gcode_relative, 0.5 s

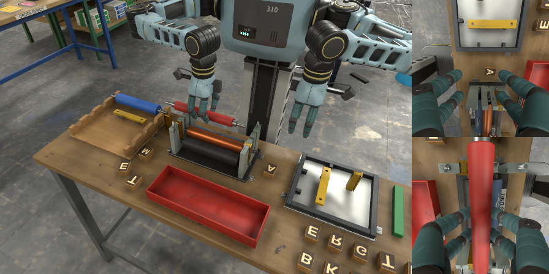R 459 -36 973, 0 0 -100, -100 -2 0, 19, tips 19 -17 129, 19 18 130, -19 18 130, -19 -17 130. L 419 236 1011, 0 0 -100, 100 2 0, 51, tips 19 33 131, 19 -34 131, -19 -34 131, -19 33 131. Base. Camera 1025 273 1469, -65 -35 -67, -46 89 -1

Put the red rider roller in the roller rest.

T1 G91 G1 X16.2 Y-104.5 Z4.8 A0.0 B0.0 C0.0 S4.1
T1 M100 (thumb) 0.1 -0.8 1.7
T2 G91 G1 X0.0 Y-0.6 Z0.1 A0.0 B0.0 C0.0 S51.8
